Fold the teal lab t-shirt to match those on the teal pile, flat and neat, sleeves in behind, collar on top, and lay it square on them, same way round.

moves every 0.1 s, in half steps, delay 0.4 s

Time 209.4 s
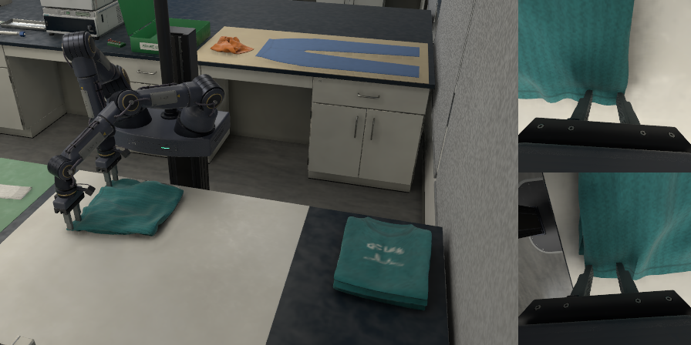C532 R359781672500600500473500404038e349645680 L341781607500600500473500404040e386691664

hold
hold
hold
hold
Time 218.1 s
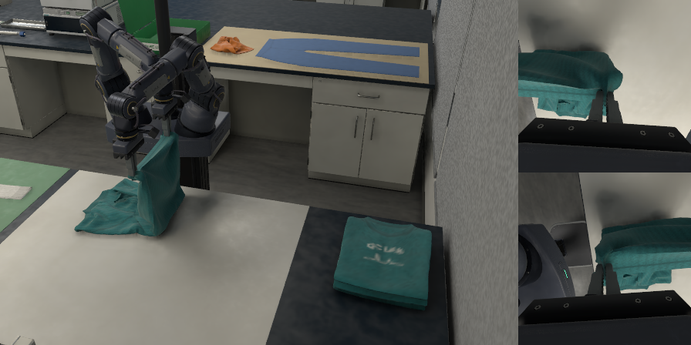C532 R422717654500600500472500404004e362631698 L404718590500600500473500404005e444643656

hold
hold
R496498503 L496498503
hold
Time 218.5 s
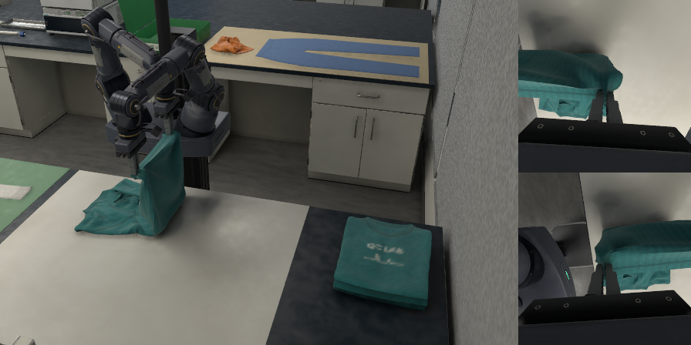C532 R423716654500600500472500404004e363631697 L405717589500600500473500404005e444642656

hold
hold
hold
hold
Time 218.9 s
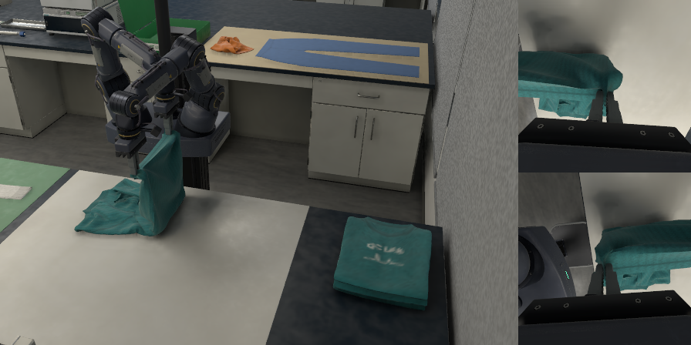C532 R423716654500600500472500404004e363631698 L405717589500600500473500404005e444642656

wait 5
R496498503 L496498503
R495498503 L495498505 B500501500
R495500503 L493498506 B500503500
R493500506 L493498504 B500504500
R491498506 L493498504 B500504500
R489498506 L489498506 B500505500
R487498507 L487498507 B500507500
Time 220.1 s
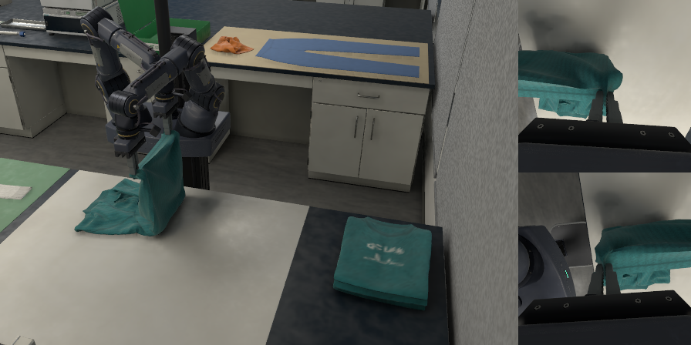C532 R422716654501600500472500404004e363631698 L404717590500600500473500404005e444642656

R485498505 L487500507 B500508500
R485500505 L485498507 B501508500
R483500508 L481498508 B501508500
R481498508 L479498508 B500510500
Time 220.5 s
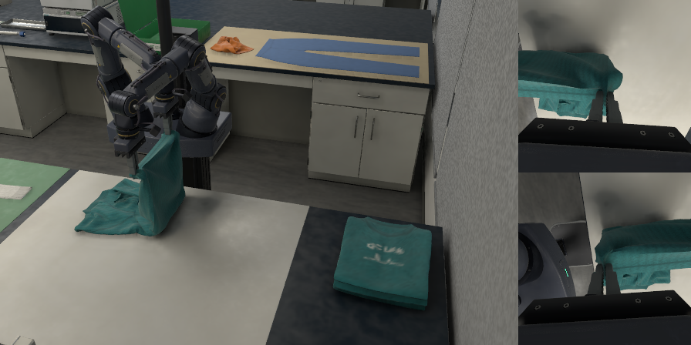C532 R422716654501600500472500404004e363630698 L404717590500600500473500404005e445643655

R480498510 L479498508 B500511500
R478498511 L479496508 B500512500
R475498509 L477498509 B500512501
R475498509 L473500510 B500512500
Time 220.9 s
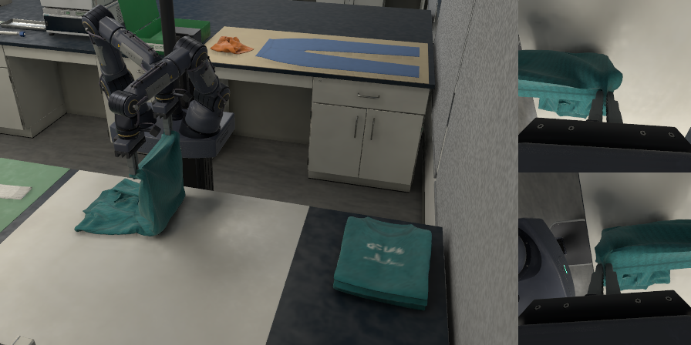C532 R422716654501600500472500404004e364629698 L404717589500600500473500404005e447643654

R474500512 L473498510 B501513500
R471498510 L471498510 B500514500
R473498510 L471498510 B500515500
R472498512 L472498512 B500515500
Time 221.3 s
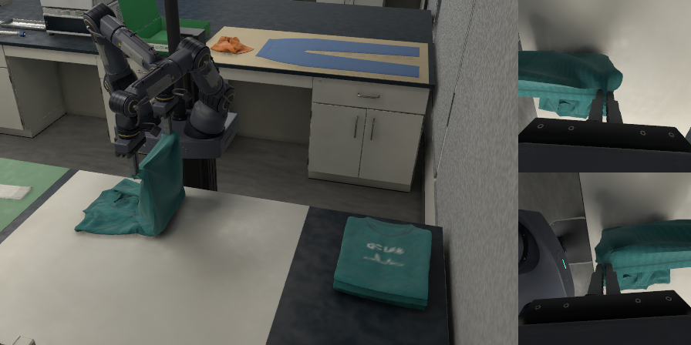C532 R423716654500600500473500404004e365628699 L405717589500600500473500404005e449643653

R472500512 L472498512 B501515501
R467500511 L468500513 B501516501
R467498511 L467498511 B500517500
R467498511 L467498511 B500517500
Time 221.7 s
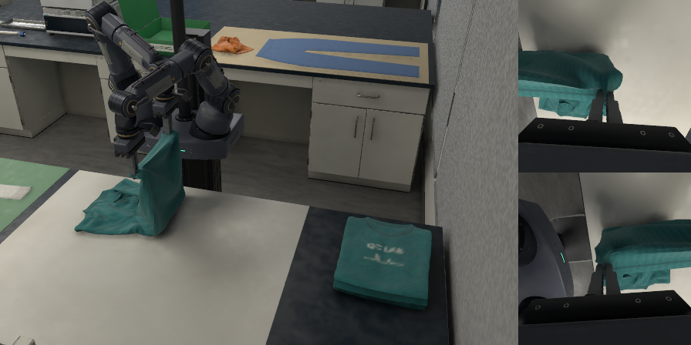C532 R423716654501600500472500404004e366627700 L404717589500600500473500404005e451644651

R470498512 L468498513 B500517500
R468500513 L468498513 B500517500
R468500513 L467498511 B500517500
R466498513 L466498513 B501517500
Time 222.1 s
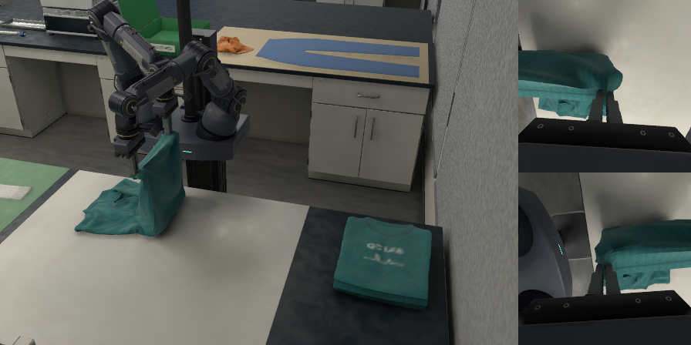C532 R422716654501600500473500404004e369625702 L404717589500600500473500404005e453645649

R466498511 L466500513 B501518500
R467498511502500502500 L467498511 B500518500
R468498513 L468498513 B500518500
R468500515 L468498513 B501517500
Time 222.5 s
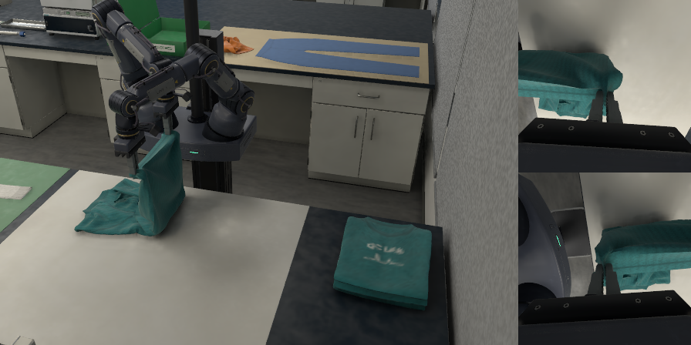C532 R422716654501600500473500404004e372624705 L404717590500600500473500404005e456647647

R468500513 L467500511 B501517501
R466500511 L466500511 B500517501
R469498510 L472498512 B500517500
R470498512 L472496512 B500516500
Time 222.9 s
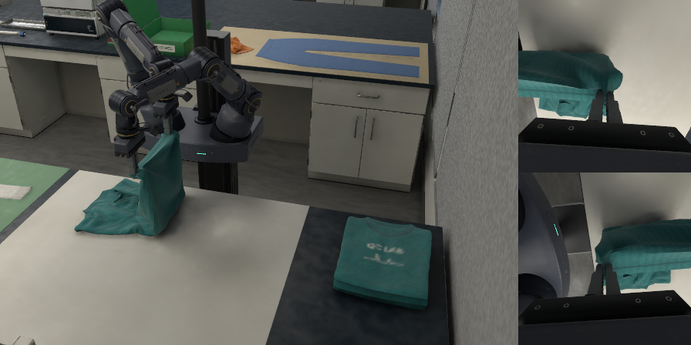C532 R423716654500600501473501404004e375624707 L404717590500600500473500404005e459649645

R469498510 L469498510 B500516500
R471500510 L471500510 B500516500
R471498510 L472498512 B501516500
R476498511 L473498510 B501515500
